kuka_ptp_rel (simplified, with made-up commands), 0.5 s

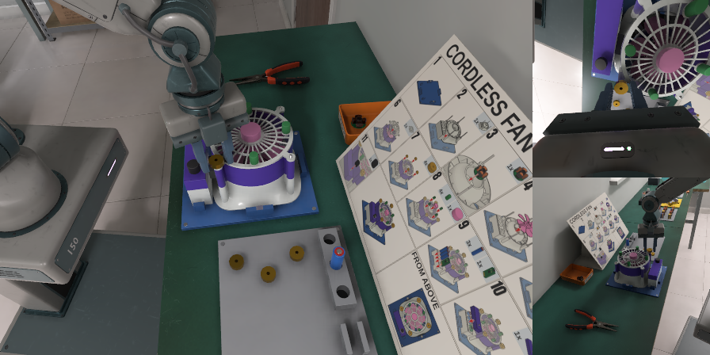R joints 18 11 24 117 -6 54 -112, 465 23 124, 0 0 -100, 86 51 0, 31. Torso joints 365. Camera 605 -335 542, -10 61 -78, 99 10 -5

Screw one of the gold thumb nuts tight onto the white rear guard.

PTP_REL {A1 -1.84, A2 0.05, A3 -2.02, A4 -0.16, A5 0.44, A6 0.15, A7 10.31}
GRIP(0.0)
